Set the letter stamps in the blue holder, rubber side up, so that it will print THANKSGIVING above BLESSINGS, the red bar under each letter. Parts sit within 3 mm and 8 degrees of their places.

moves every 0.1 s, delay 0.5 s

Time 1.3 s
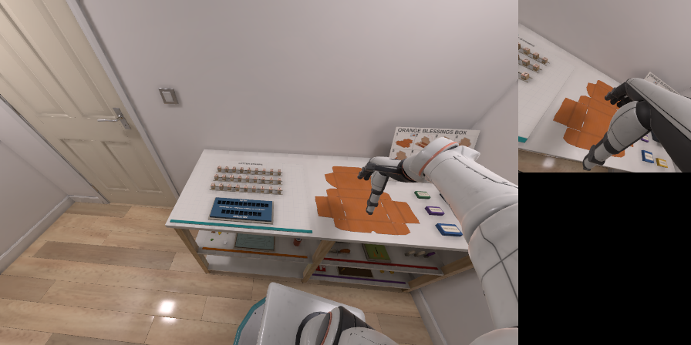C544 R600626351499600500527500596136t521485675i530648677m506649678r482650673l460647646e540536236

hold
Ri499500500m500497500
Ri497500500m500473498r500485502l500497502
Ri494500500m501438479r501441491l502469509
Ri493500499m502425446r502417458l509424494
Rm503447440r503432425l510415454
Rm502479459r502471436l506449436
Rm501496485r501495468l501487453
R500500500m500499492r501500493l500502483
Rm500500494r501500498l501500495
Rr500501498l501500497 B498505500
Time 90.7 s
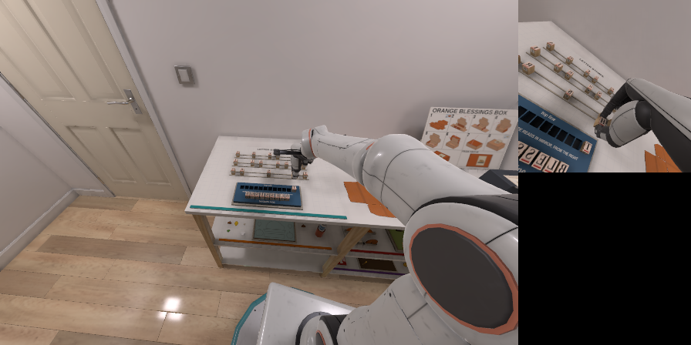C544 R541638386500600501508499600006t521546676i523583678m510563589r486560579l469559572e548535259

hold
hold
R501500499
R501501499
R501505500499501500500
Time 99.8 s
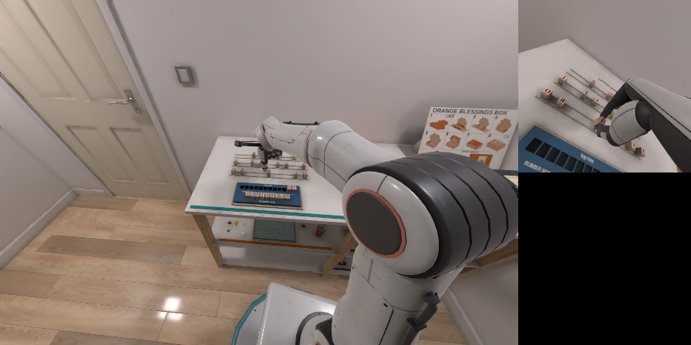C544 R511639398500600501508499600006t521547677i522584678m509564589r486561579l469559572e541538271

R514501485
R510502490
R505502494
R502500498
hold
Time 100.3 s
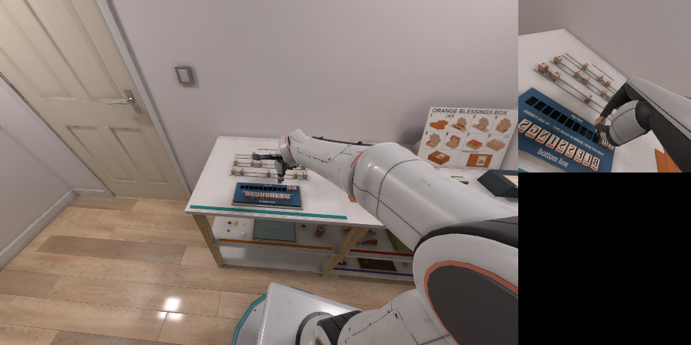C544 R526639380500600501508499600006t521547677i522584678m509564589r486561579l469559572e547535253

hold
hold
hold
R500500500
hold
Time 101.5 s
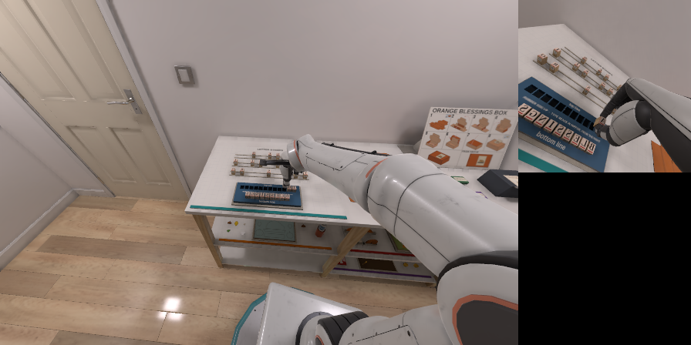C544 R530640376500600500508500600006t521547677i522584678m509564589r486561579l469559572e548534249

R501508499
R500508500
R500509499
R500505499
hold
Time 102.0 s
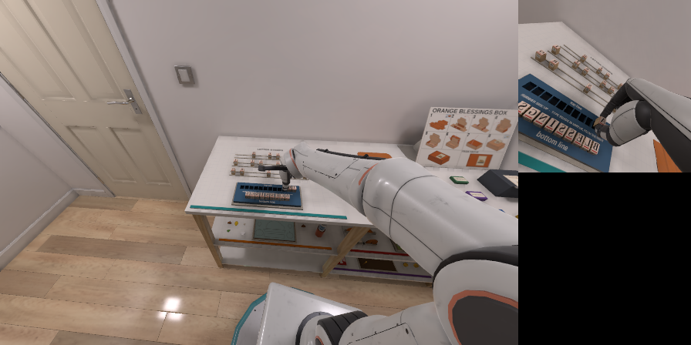C544 R530644376501600503510497599006t521547677i522584678m509564589r486561579l469559572e547534250

hold
Rt501507498i501493498
R501498500t500502499i500497499
Rt500499500i500501500
Rt500499500
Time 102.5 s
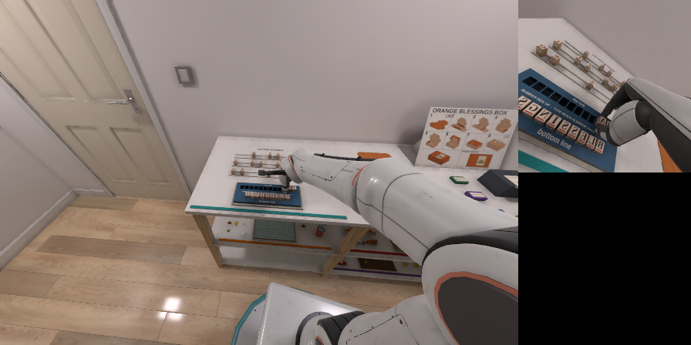C544 R530649375501600502510497599006t521547677i522584678m509564589r486561579l469559572e547535252

Rt500499500i500502500
R501497499t500501500i500500499
R501491499t500497500i499503500
R501485500t500492500i499509500m500500503r500499502l500499502
R505482506t500490500i499511500m500498510r500497509l501497508
R510484513m500499507r500498507l501498505
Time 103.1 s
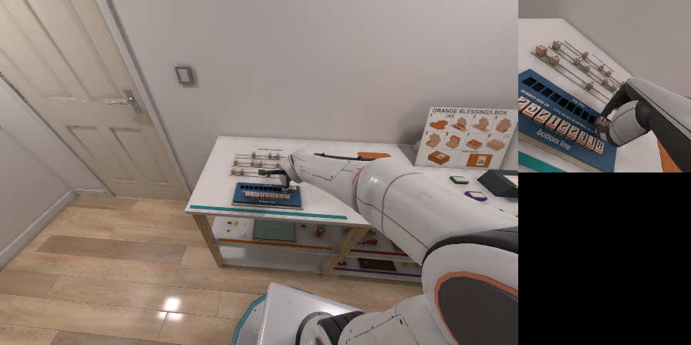C544 R530649376501600502510497599008t521545677i522586678m509564589r486561579l469559572e547535252

R517491522499499500500t500497500m500497507l501498508
R522497528m499498506r500498505l501499506
R524500531
R524499532500500500500m500500503r500499504
R524499531m500501502r500500503l500500501
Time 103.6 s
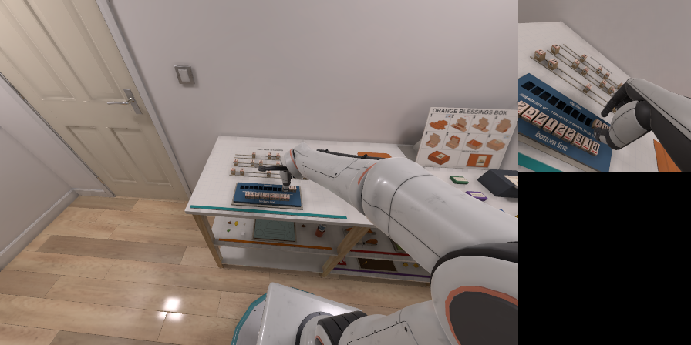C544 R531643377501600503510497599019t521538677i521594678m510563593r486559583l469558575e547534250

R524499531m500501502r500501502
R524499532501500501500m500501502
R524499531m500501502
R524500531501500500500
R523500530
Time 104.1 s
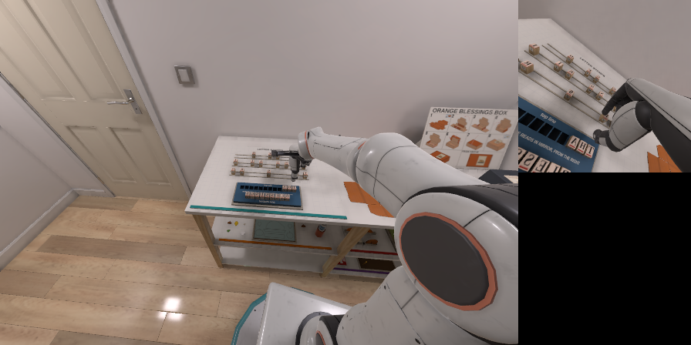C544 R542641392501600501509499600023t521535677i521599678m509560602r486556591l470556584e547536263

R518502523500500500500
R513503515
R507502507
R502500502
hold
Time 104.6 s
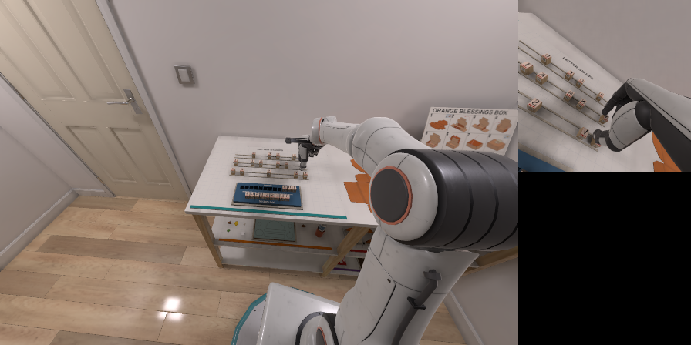C544 R554641409500600500508500600023t521535677i521599678m509561605r486557593l470556585e550541279

hold
hold
R500506498t500503500i500497500
R500513498t500505500i500495500
R500516498t500505500i500495500
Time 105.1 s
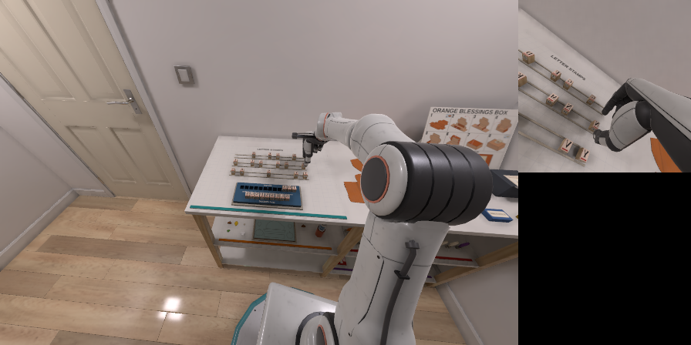C544 R560642417500600500508500600023t521535677i521599678m509561605r486557593l470556585e552544287

R501512499t500505500i500495500
R501508499t500504500i500495500
R501505499t500504500i500495500
R500502499t500504500i500494500
Rt500504500i500494500
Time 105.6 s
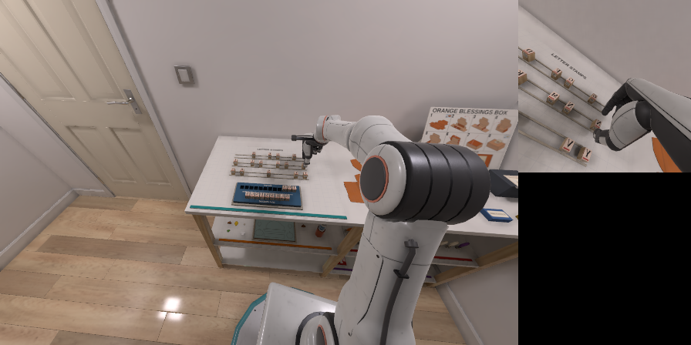C544 R560646417500600500508500600020t521537677i521596678m509561605r486557593l470556585e552544288

Rt500504500i501494500
R500498499t500501500i500497500
R500493499t501503499i501496499m500501499
R500486499t501507497i501492497m500500496r500501497l501500497
R500480498t501511497i502490497m500499495r500500496l501501496
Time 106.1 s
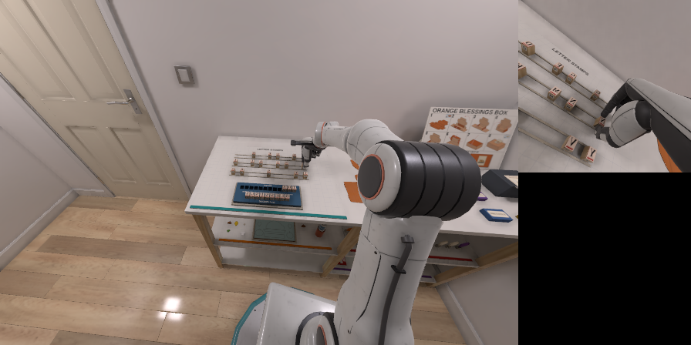C544 R560650417500600500508500600009t521544677i522588678m509561605r486557593l470556585e553545289

R498478496i501491497m500500495r500500496
R492481489m500500495r499500496l501501496
R484484480m500500496r499500496
R477490472m500500496r500501496l500501497
R473495467m500500496r500501496l500501497
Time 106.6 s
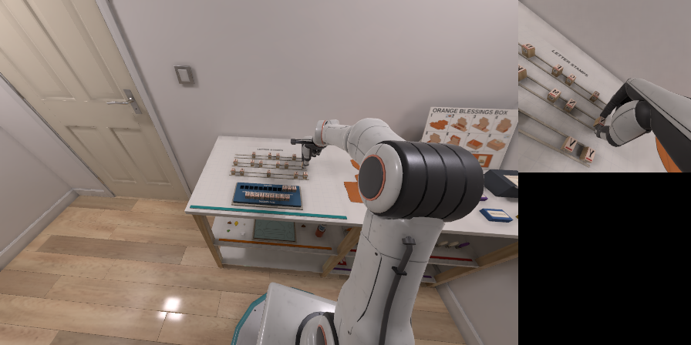C544 R560648417500600500508500600006t522546676i522584678m509562604r486557593l470556584e552545288

R471499465m500500496r500501496l500501497
R470499464m500500496r500501496l500501497
R470499464
R470499464m500501497r499502498l500501498
R472499466
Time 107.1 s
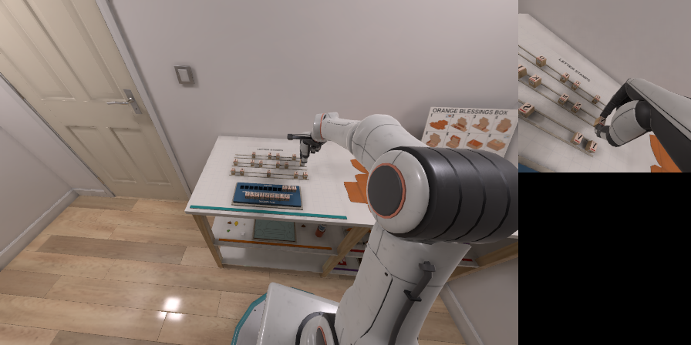C544 R553639409500600501508499600005t521547676i522584678m509562596r486558586l470557578e550540278

R474499468
R478499474m500501499r500501499
R483500480
R488502485
R491503488
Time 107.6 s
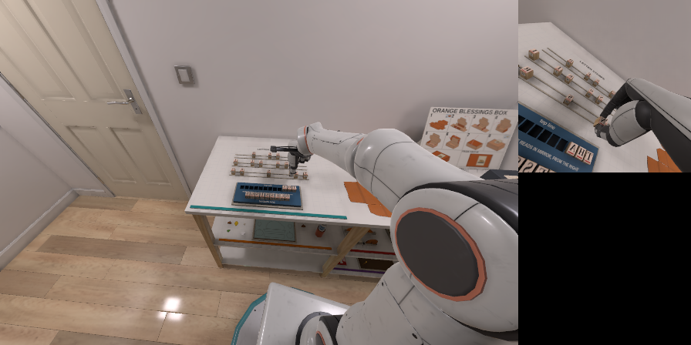C544 R537639390500600501508499600005t521547676i522584678m510562591r486559581l469559573e547536261

R495502494
hold
hold
R501499499
R500500499
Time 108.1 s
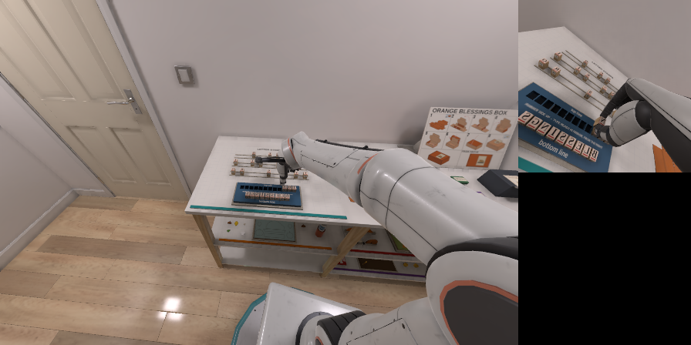C544 R527639378500600501508499600006t521547676i522584678m510564589r486561580l469560573e547534251

R500505499501500500500
R500510499501501499500
R501512499
R501510500
R501508499
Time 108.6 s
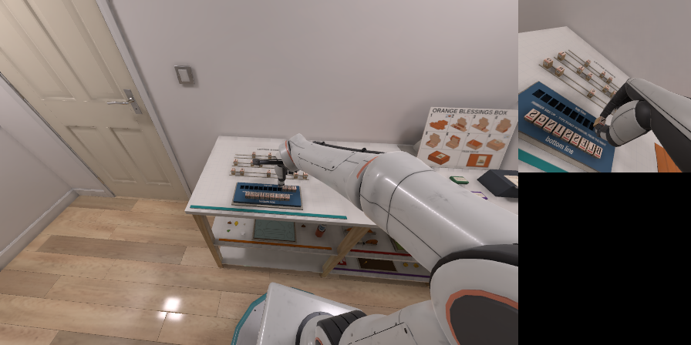C544 R525640376500600500508500600006t521547676i522584678m510564589r486561580l469560573e547534250

R501507499
R500508499
R500509500
R501506499
hold
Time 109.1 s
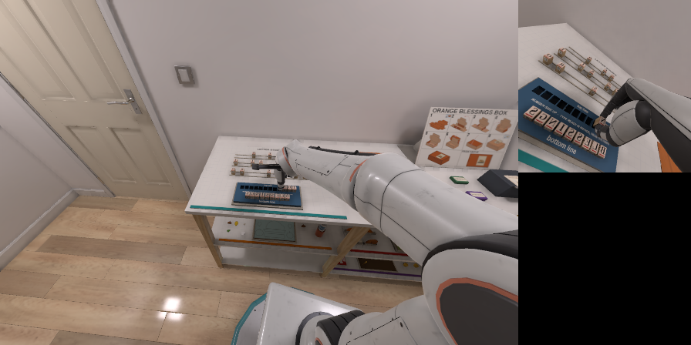C544 R525645376501600501509499600006t521547676i522584678m510564589r486561580l469560573e547535252

hold
hold
R500499500t501505499i501495499
R500498500t500499500i500499500
Ri500501500
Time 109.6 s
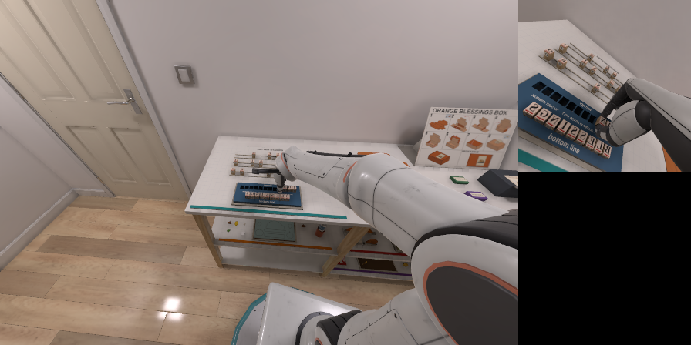C544 R525649376501600500509499600006t521547676i522584678m510564589r486561580l469560573e546535254

Rt500499500i500501500
Rt500498500i499502500
R501497499t500501500i500499500
R501491499t500496500i499506500m500499502r500499501l500499501
R500484501t500490500i499511500m500498507r500499502l501497504
R497482507t500491500m500499505r500497509l502496505
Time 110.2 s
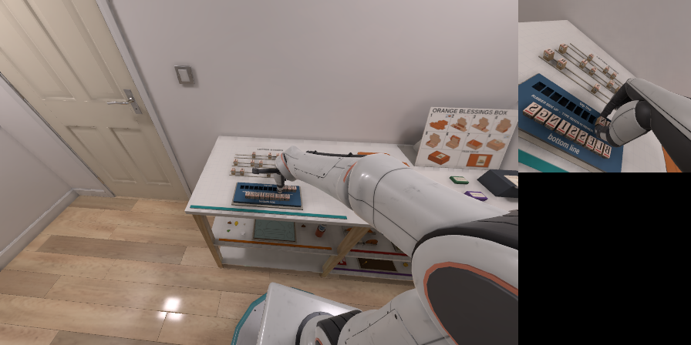C544 R525649376501600501509499600008t521545677i522585679m510564589r486561580l469560573e546535254

R493485515m499499510r500500507l501498507
R489492525500499500500r500499504
R485497534m499501506r500500503l500500503
R481499542m500500503r500500503l501500502
R478499547500500501500m500500503r500500503l501500503
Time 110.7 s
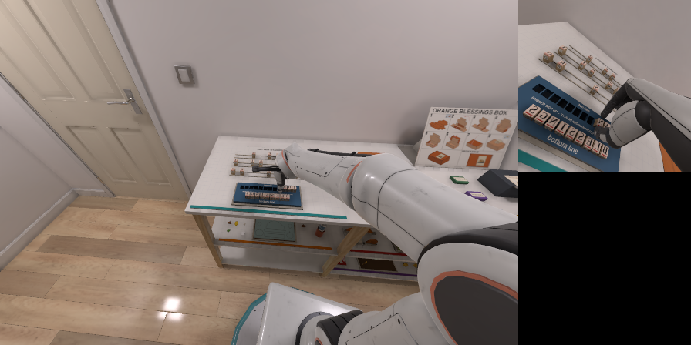C544 R525645376501600501509499600015t521540677i521592679m510563592r486560581l469558574e547535253

R477499549m500500503r500500503
R479500547l500500502
R481499543r500499502
R483499537
R488501528
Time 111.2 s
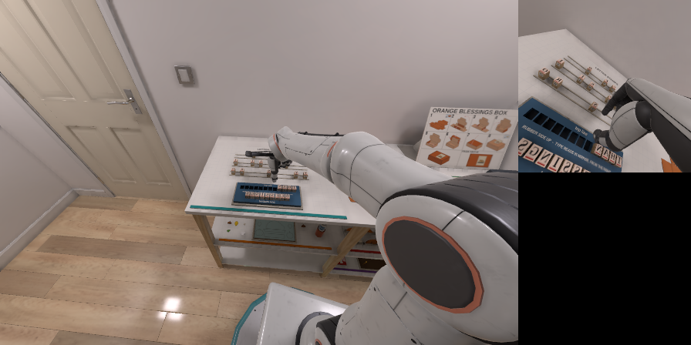C544 R518641391501600500508500600023t521535677i521598679m509562602r486558590l469556582e543537266

R493503518
R497502508
hold
hold
hold
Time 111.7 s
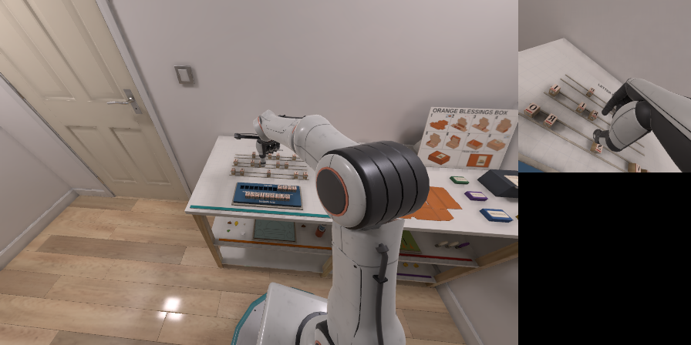C544 R507641414501600499508501600023t521535677i521598679m509562605r486557593l469556585e536546289

hold
hold
R501506499t500505500i500492499
R501513499
R500516499t500505500i500493500
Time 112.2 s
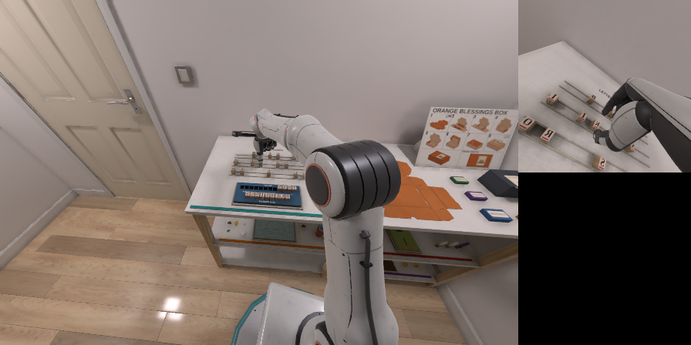C544 R504643421500600500508500600023t521535677i521598679m509562605r486557594l469556585e535548293

R500512499t500504500i500495500
R500508499t500504500i500495500
R501505499t500504500i501494500
Rt500505500i501495500
Rt500505500i501494500
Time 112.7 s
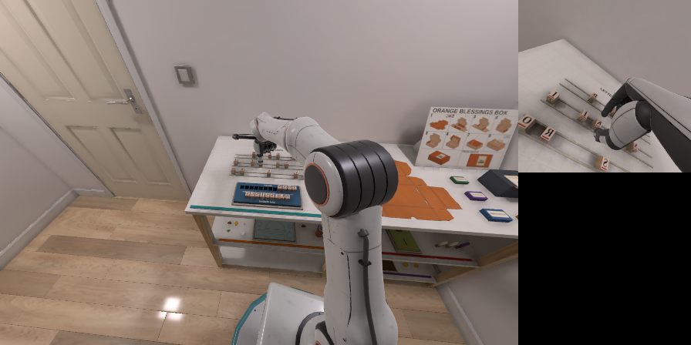C544 R504647421500600500508500600016t521539677i521591678m509562605r486557594l469556585e534549294

Rt500501499i500497499
R501498499t501504498i501494498m500500499r500500499l501500499
R501493499t501509498i501491497m500500495r500500496l501501496
R501486499t501511497i501491497
R501480498i501491497m500500495r500500496l501501496
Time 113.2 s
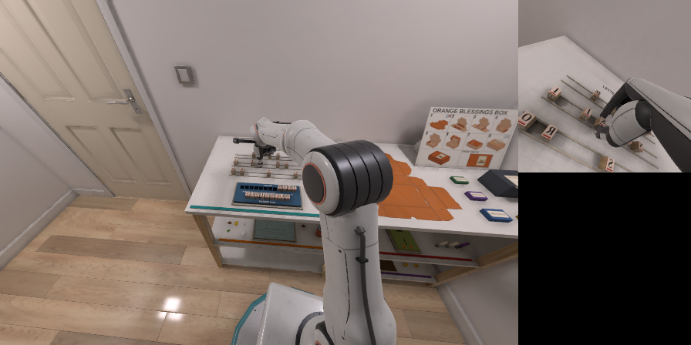C544 R504650421500600500508500600007t521545677i522585679m509562605r486557594l469556585e534550295

R501478495t501511497i502490497m500500496r500500496l501501497
R504479486m500500496r500500496l501501497
R508483476m500500496r500501496l500500497
R512489469i501490497m500500496r500501496l500500497
R513495466m500500496r499501496l500501497
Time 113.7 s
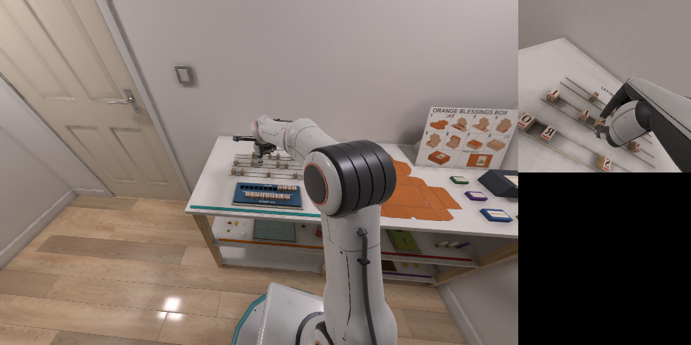C544 R504647421500600500508500600006t522545676i522583678m509562601r486557590l470557581e534549294

R513498464m500500496r499501496l500501497
R513499463m500501496l500501497
R513499464m500501497r500502498l500501498
R513499463
R513499463
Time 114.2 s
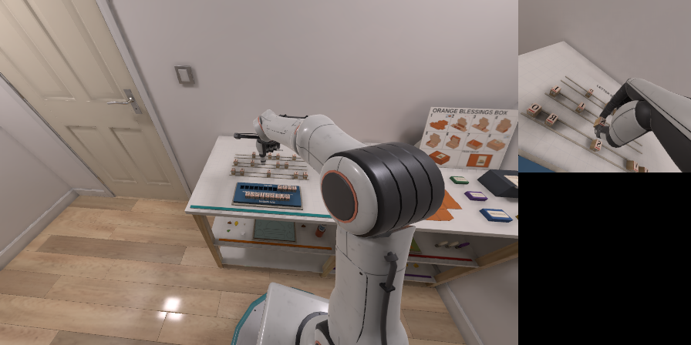C544 R508639411500600501508499600006t522546676i523583678m509562594r487558583l470557576e537543284

R513499465r499502499
R512499470
R510500474
R507502480
R505503486
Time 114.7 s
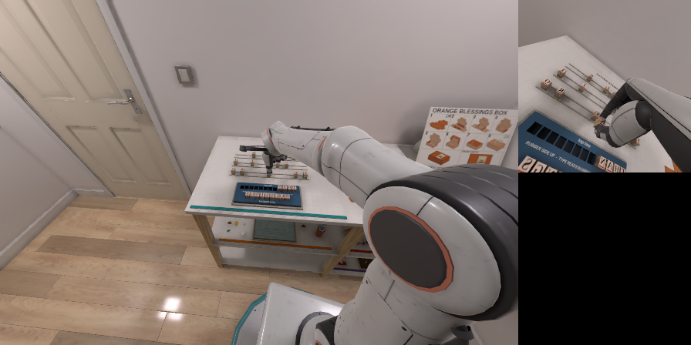C544 R514639393500600501508499600006t522546676i522583678m509564590r486560580l469559572e543537267

R503502493
hold
hold
R500505500
R500511500501501499500
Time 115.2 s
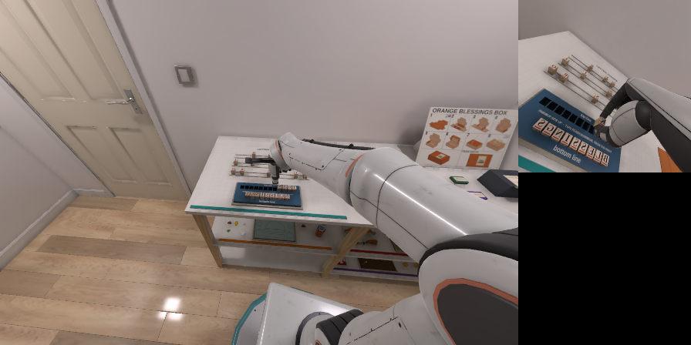C544 R519639378500600501508499600006t522546676i522583678m509564590r485561579l469559572e547535252

R500513499
R500510499
R500508500
R500507500
R501507499
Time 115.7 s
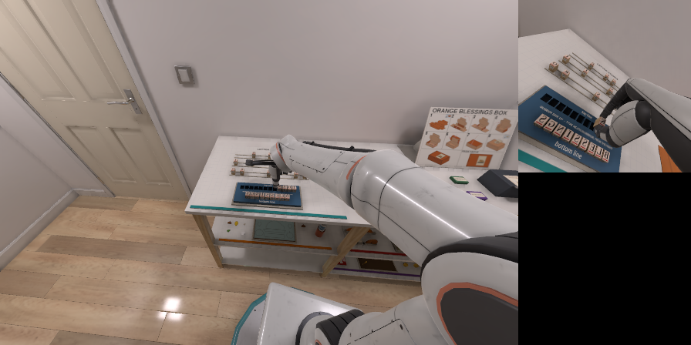C544 R520641377501600501508499600006t522546676i522583678m509564590r485561579l469559572e547535252

R501508499
R501506499
hold
hold
hold
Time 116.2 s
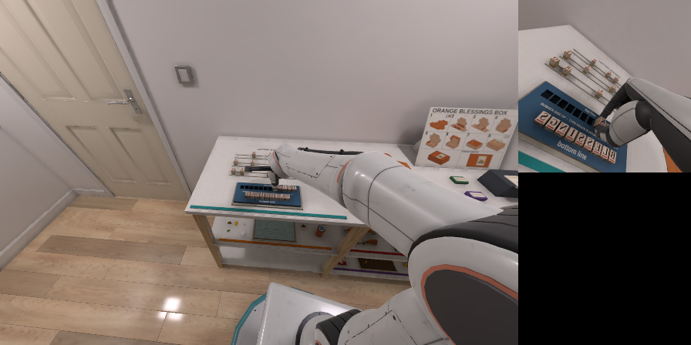C544 R520647377501600501509499600006t522546676i522583678m509564590r485561579l469559572e546535255

Rt501505499i501495499
R501498500t501500500i500499500
Rt500499500i500501500
Rt500498500i500501500
R500499499t500498500i500502500
R500497499t500501500i500499500
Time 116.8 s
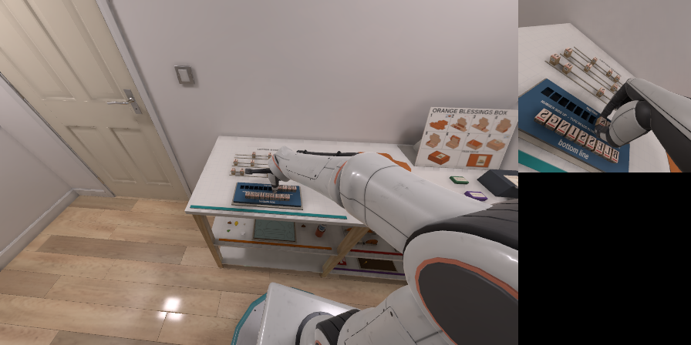C544 R520649377501600501509499600006t522546676i522583678m509564590r485561579l469559572e546535256

R501491499t500496500i499505500m500500501r500500501l500500501
R501484500t500490500i499513499m500501505r500499502l500499502
R499483507t500491500m500499506r500497509l501497507
R497485516t500496500m499498510r500498506l501498505
R495492523m499499506r501496506l501498507
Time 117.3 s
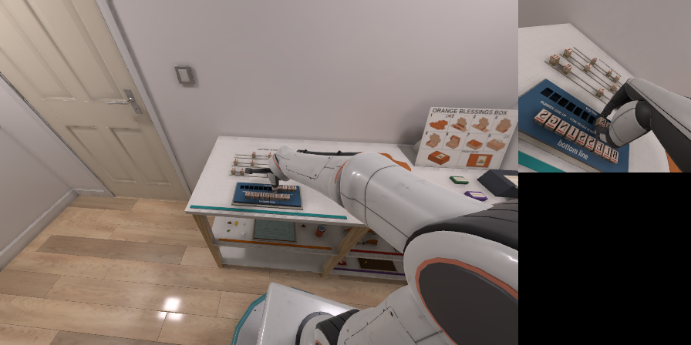C544 R520649377501600501509499600010t522543677i523585679m509564590r485561579l469559572e546535256

R495497526500499501500t500501500m500502505r500498505l501499506
R495499527m500500503r500498504l501498504
R495499527500500500500m500500503r500500503l501500502
R495499527500500500500m500500503r500501502
R495500526m500500503r500501502l500500501
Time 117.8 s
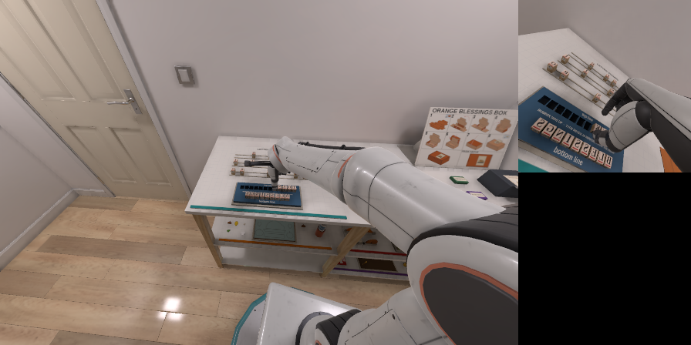C544 R519642380501600501509498600024t522534677i522597678m509562597r486558586l469557578e546535256

R496502522r500501502
R497504518
R499502510501500501500
hold
hold
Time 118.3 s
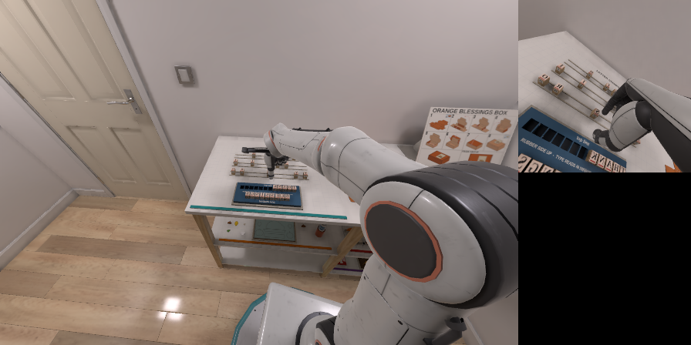C544 R516641395501600500508500600024t522535677i522598678m509562603r486556592l470555584e542537269

hold
R500499499
hold
R501503499t500505500i500496500
R501510499
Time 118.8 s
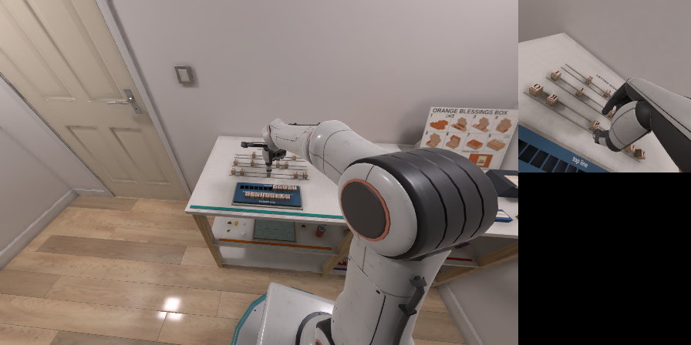C544 R514643403500600500508500600024t522535677i522598678m509562605r486557594l469555585e540540277

R501515499t500504500
R500514499t499504500i499496500
R501510498t499504500
R501507498t500504500i500496500
R501504499t500504500i500495500
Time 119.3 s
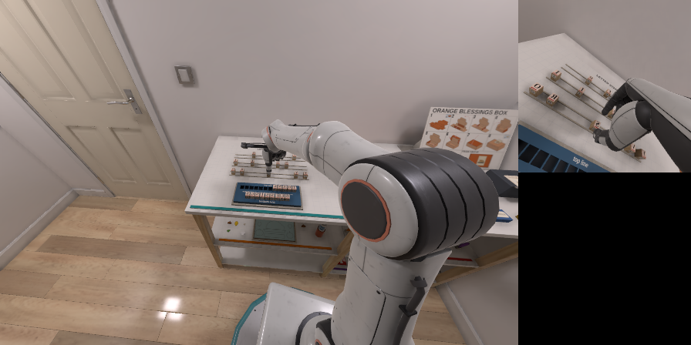C544 R514644403500600500508500600020t522538677i522597678m509562605r486557594l469555585e540540277

Rt500504500
Rt500504500i500495500
Rt500504500i501495500
R501495499t500501500i500498500
R501489499t500503499i500497499m500500499r500500499
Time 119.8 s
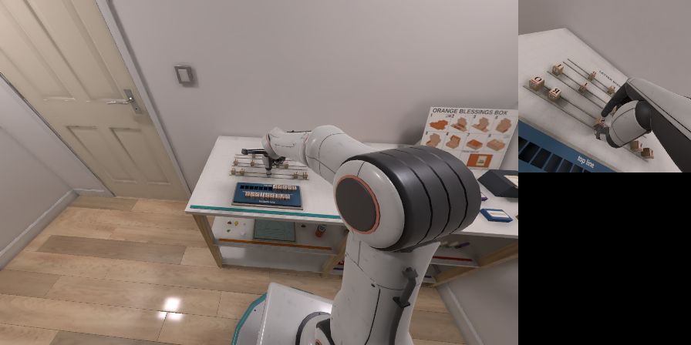C544 R514650403500600500508500600011t521544677i522591678m509562605r486557594l469555585e540541279

R501483499t501507498i501494498m500500496r500500496l501501497
R501479498t501510497i502491497m500499495l501501496
R501479492m500500495r500500496
R501481483t501510497i501491497m500500495r500500496l501501496
R501487476m500500496r500500496
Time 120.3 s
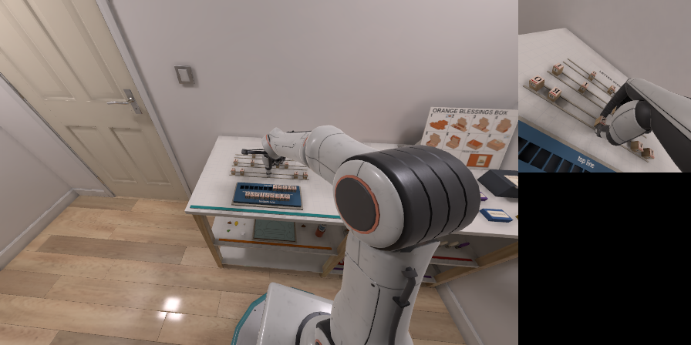C544 R514650403500600500508500600006t521547677i522587679m509562605r486557594l469555585e540541279

R501492472m500500496r500501496l501501497
R501496471i501491498m500500496r500501496l500501497
R501498471
R501499472m500500496r499501496l500501497
R501500473
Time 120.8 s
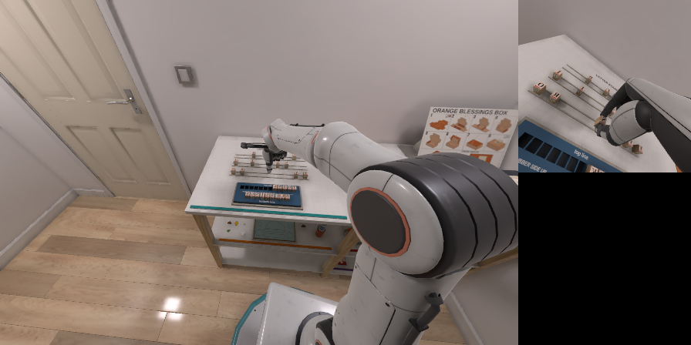C544 R514640398500600501508499600004t522548676i522586678m509562598r486557588l470557579e541539273

R501501477m500501496r499501497l500501497
R501502482
R501502489r500502499l500501499
R500501495
hold
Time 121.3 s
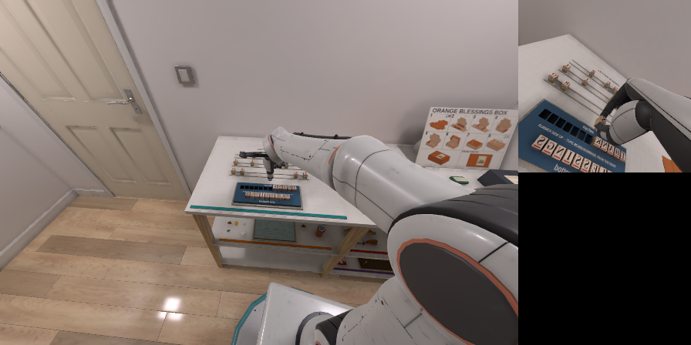C544 R514639383500600501508499600004t522549676i522586678m509563592r486558582l470558574e544535259

R501500499499500500500r499502499
hold
hold
R501505498505500499500
R500511496509501499500
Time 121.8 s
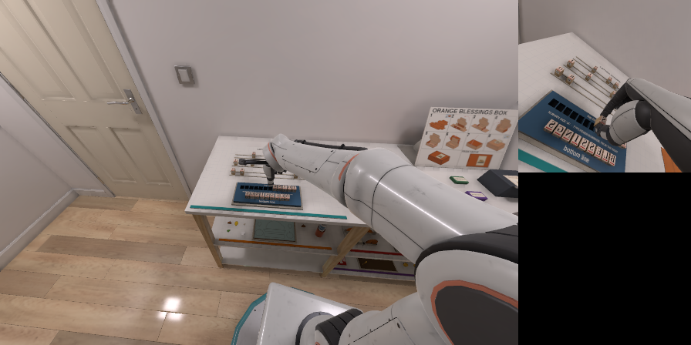C544 R514640377500600501508499600005t522549676i522586678m509564589r486560580l469560572e546535253

R499513495507500499500
R499511497503500500500
R500509499
R501507500
R501507500
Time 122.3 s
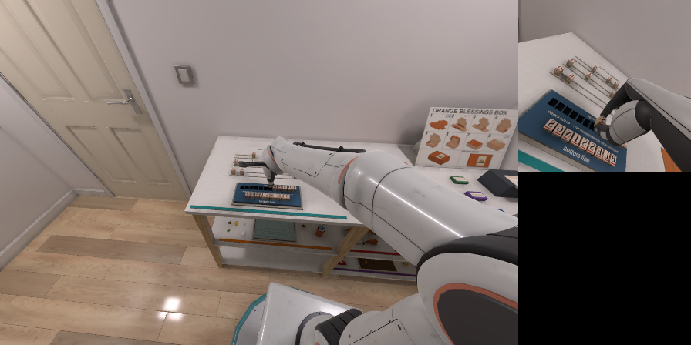C544 R515641377501600504508496600005t522549676i522586678m509564589r485561579l469560572e546535252

R501508499
R500505499
hold
hold
Rt501507499i501493498
